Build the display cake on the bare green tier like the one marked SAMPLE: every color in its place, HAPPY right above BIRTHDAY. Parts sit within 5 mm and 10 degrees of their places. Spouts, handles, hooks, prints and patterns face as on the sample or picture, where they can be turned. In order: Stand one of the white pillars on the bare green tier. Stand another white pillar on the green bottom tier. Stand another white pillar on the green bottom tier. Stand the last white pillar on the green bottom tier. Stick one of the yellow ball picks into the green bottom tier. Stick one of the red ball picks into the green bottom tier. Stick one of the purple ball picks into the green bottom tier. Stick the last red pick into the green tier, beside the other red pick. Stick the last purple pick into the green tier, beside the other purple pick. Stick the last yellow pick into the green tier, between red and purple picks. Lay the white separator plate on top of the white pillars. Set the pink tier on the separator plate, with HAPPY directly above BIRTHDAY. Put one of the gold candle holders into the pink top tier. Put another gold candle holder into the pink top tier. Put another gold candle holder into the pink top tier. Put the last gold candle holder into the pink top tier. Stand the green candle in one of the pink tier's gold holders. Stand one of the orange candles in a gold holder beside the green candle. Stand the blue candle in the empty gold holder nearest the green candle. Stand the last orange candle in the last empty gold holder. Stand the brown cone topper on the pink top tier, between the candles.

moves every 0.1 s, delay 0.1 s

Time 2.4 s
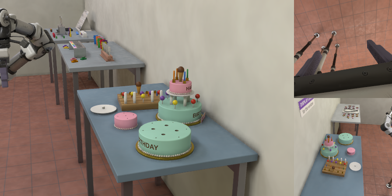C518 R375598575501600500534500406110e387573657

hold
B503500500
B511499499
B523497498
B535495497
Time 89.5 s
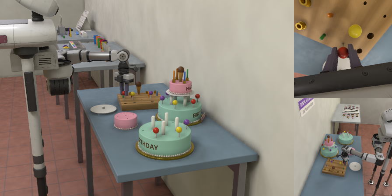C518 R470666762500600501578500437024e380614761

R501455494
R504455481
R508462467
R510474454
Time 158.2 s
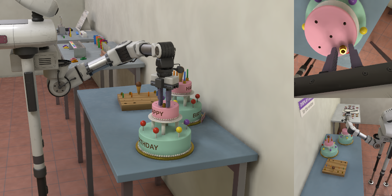C518 R523632614501600500579499438027e479590690

R499489501501501501500
R497480508
R494474521500500500500
R492478537
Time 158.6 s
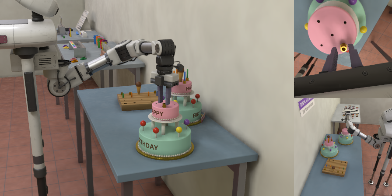C518 R523629614500600501578500437027e478588690

R489491549
R487504555
R486510556
R486512556
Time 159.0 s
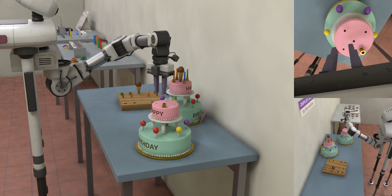C518 R518624632501600500578499438027e472586706

R486513555
R487513555
R487513555
R486513556
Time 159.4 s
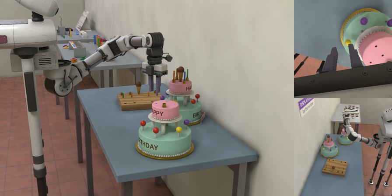C518 R513629654501600500578499438027e462590726

R486513556
R486513556
R486513555
R486513555
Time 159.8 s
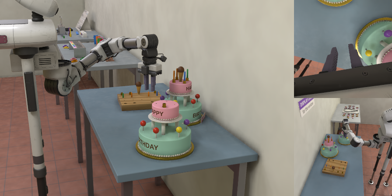C518 R507634676501600500578499438027e448595742

R487513555
R487513556e460511523
R487513556e455498518
R486513555e456497515
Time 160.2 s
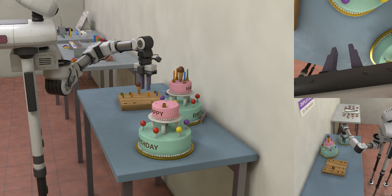C518 R501639698501600500578499438027e433601753

R486512555e459504514
R486513555
R486513556
R486513555
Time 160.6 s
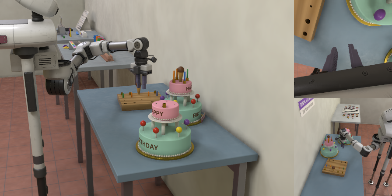C518 R495645720501600500578500438027e416603759

R487513556e467499504
R487513556e468496502
R486512556e474499501
R486513555
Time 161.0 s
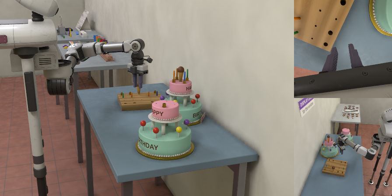C518 R490650743501600501578500438027e403605761

R487513555
R486513555
R486513555
R487516555
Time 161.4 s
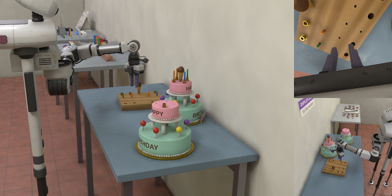C518 R484655765500600500578500438027e395609762

R487520553
R489526546
R491532535
R495532522
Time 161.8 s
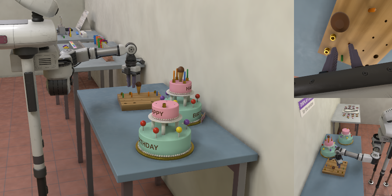C518 R478663786500600500578500438027e392614763

R498527510
R500516503
R500508500
hold
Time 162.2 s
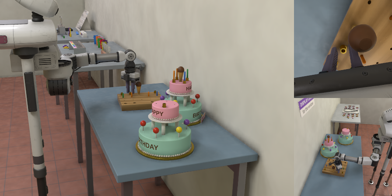C518 R477673791500600501578500438027e392620763

hold
hold
R500499500500500500481
hold
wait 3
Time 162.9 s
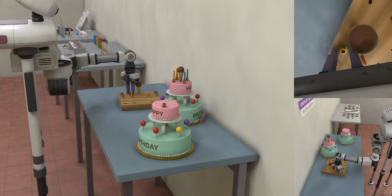C518 R477674791500600501578500438024e391620764

hold
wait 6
R500494500
R500484500
R501469499
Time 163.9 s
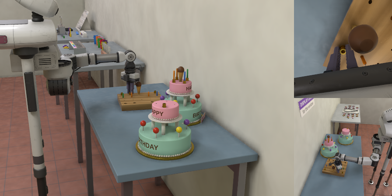C518 R477673791500600501578500438014e391619763

R501457496
R505453486
R510457471
R515466456
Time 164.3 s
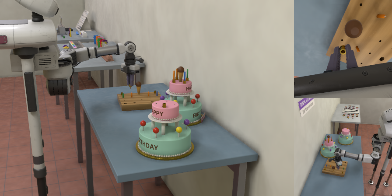C518 R477658789500600501578500438014e392612763

R517476448
R518485445
R518488443
R518489443
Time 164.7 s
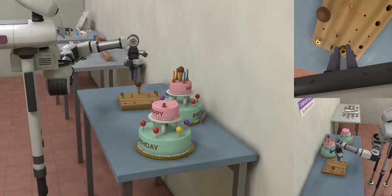C518 R484647770500600502578501438014e396605761

R518489443
R519489443
R519489443
R519489443
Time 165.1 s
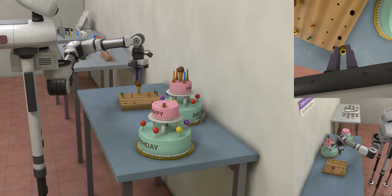C518 R492643747500600501578501438014e404601760

R519489443
R519489443
R519489443
R519489443
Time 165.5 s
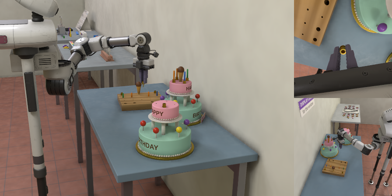C518 R500638725500600501578500438014e417596756

R519489443
R519489443e537484478
R519489443
R518489444e542495474
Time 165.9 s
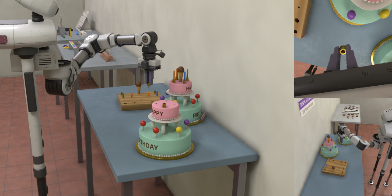C518 R507634702500600501578500438014e432590749

R518490444e544504474
R519490443e543502469
R519489443e539494464
R519489443
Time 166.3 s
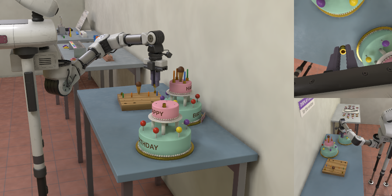C518 R515630679500600501578500438014e449589738

R519489443
R519490443
R518490443
R518489443
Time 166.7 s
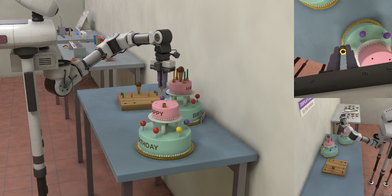C518 R523625657500600501578500438014e464586721

R519489443
R518492446
R517497450
R513503460
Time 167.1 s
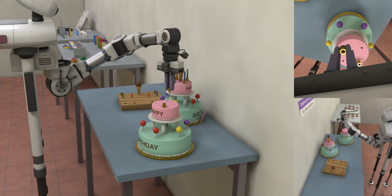C518 R530621634500600500578500438014e474585700

R509510473
R505511487
R502506496
hold
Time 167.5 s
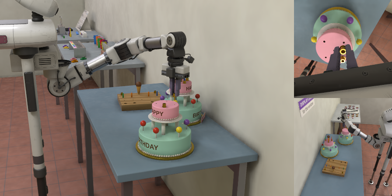C518 R535624622501600500578500438014e478587688

hold
hold
R501503501
R501506501
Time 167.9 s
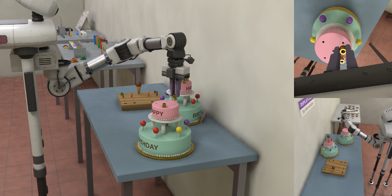C518 R535624622501600500578500438014e478587688

R501507501
R500506501
R500505500
R500504500
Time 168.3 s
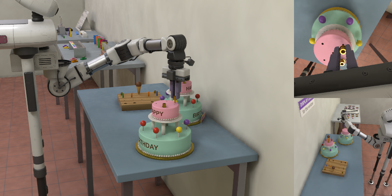C518 R535627622501600500578499438014e478588689

R500504500
R500505500
R500508500
R500512500
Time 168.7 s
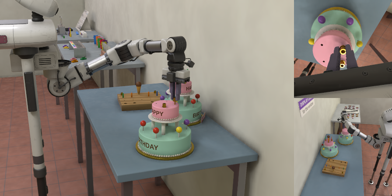C518 R535628622501600500578500438014e479589690

R500515500
R500515500
R500511500
hold
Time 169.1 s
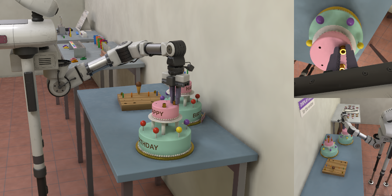C518 R535632622501600500578499438014e479591691

hold
R501500500500500500500
hold
hold
hold
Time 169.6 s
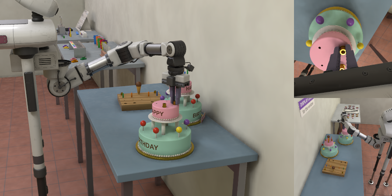C518 R535633622501600500578499438014e479591691

R500500500500500500513
hold
hold
hold
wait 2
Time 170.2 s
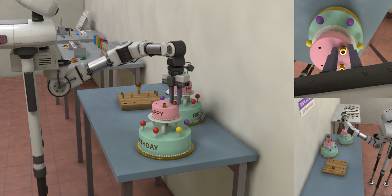C518 R535633622501600500578499438027e479591691

hold
R500495500
R499487501
R496478510
R492473523
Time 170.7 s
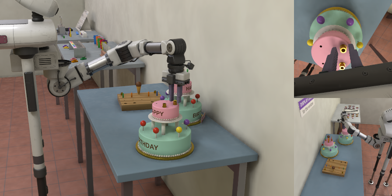C518 R535629622501600500578499438027e479590690

R487480539
R483493549501500501500
R482505554
R481510554
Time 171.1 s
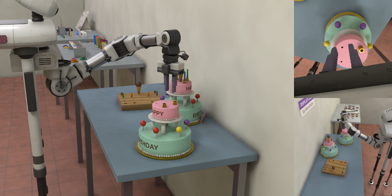C518 R529623638501600501578500438027e474586702

R481512554
R481513554
R481513554
R481513554
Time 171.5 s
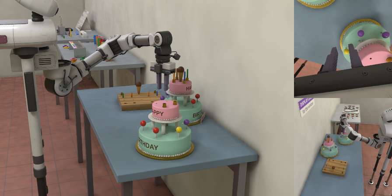C518 R521628659501600501578500438027e464587722

R482512554
R483512554
R484513554e464509534
R485513555
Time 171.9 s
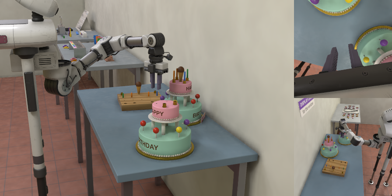C518 R514633681501600501578500438027e451592738

R487513555500500500500
R489513556
R492513556
R494512556
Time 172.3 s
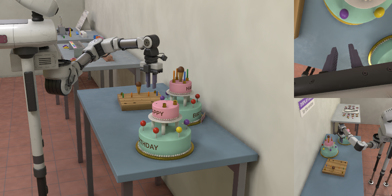C518 R509639703501600501578500438027e436597750

R496513556
R497513557
R499513557
R501513557
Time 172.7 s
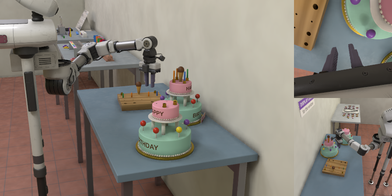C518 R507644726501600500578500438027e426602756

R504513557
R505513556
R506513556
R508513556
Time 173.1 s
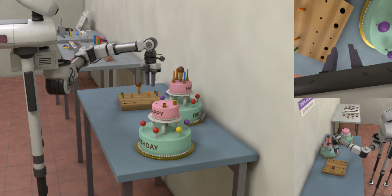C518 R508649748500600500578500438027e421607759

R509513556
R510513556
R509513556
R509513556
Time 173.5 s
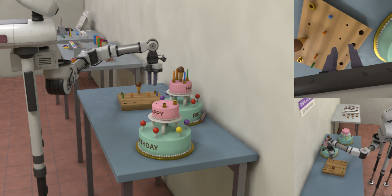C518 R511654771500600500578500438027e423610759

R509516554
R509521552
R508528543
R506534531
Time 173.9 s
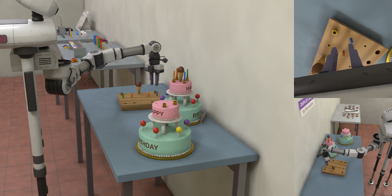C518 R514661793500600500578500438027e431614757

R504532517
R502526507
R501515501
hold
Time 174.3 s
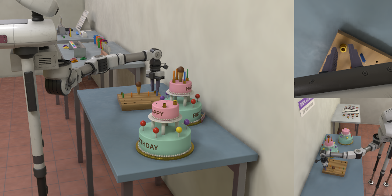C518 R515673799500600501578500438027e436620755

R501501500
hold
hold
R500500500500500500481
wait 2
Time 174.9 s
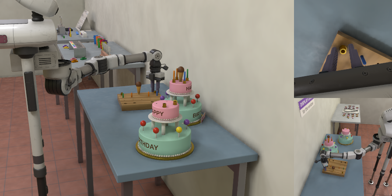C518 R515673799500600501578500438027e436621755

hold
hold
hold
R500497500
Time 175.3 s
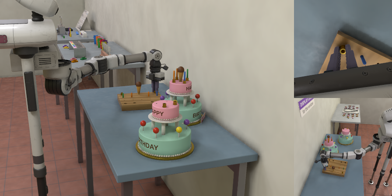C518 R515673799500600501578500438013e436621755

R500487500
R500475499
R500461496
R500454489
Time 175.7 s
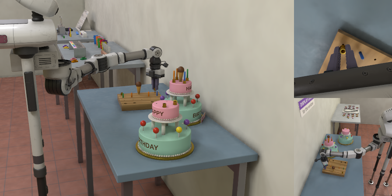C518 R515667799500600501578500438013e436618755

R499456474
R498465459
R498475449
R497483444
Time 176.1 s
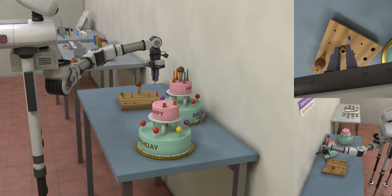C518 R515651787501600502578500438013e433610755

R497488441
R497489441
R498489441
R497489441
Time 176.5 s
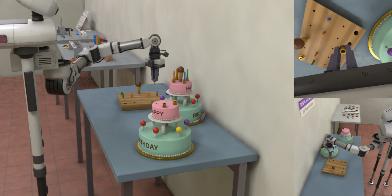C518 R514646764501600502578500438013e426606757

R497489441
R498489441
R499489441
R499489441
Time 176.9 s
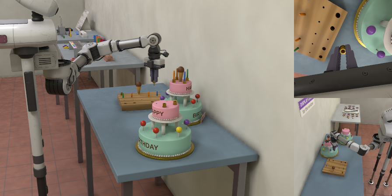C518 R513641741501600502578500438013e426603756

R499489441
R499489441
R499488442
R499488442
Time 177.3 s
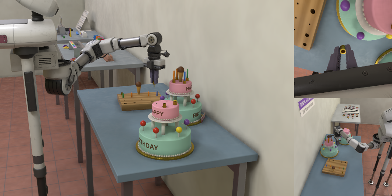C518 R513637717501600501578500438013e432599753

R499489442
R500489441
R500489442
R501488442
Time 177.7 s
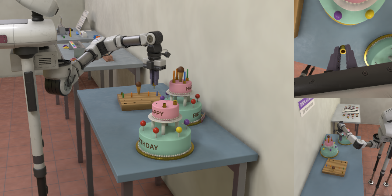C518 R513632694501600501578500438013e441594746

R501489442
R501489441
R501489442
R501489442
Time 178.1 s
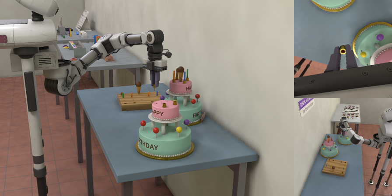C518 R514628671501600501578500438013e452589736

R501489442e530497464
R501489442e531501461
R502490442e528499458
R501491443
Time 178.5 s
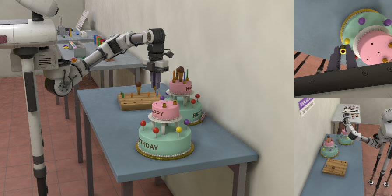C518 R514623648501600501578500438013e464587721

R501495447
R501500456
R501507470
R500510483
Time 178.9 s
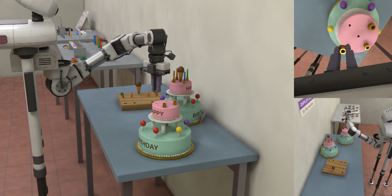C518 R515622628501600501578500438013e472585705

R500508494
R500503498
hold
R500500500
hold
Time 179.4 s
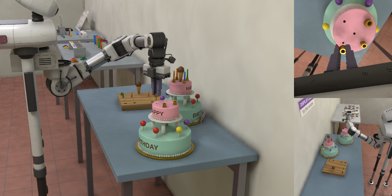C518 R515625625501600500578500438013e473586702

R500502500
R501504500
R501505500
R500505500
R500505500
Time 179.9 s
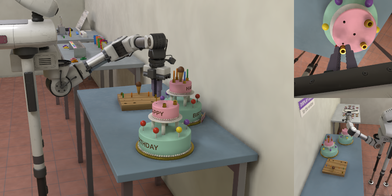C518 R515626625501600500578500438013e474586702

R500505500
R500505500
R500505500
R500507500
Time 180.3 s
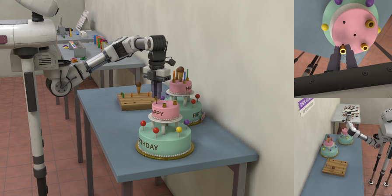C518 R515628625501600500578500438013e474587703

R500511500
R500514500
R500515500
R500512500
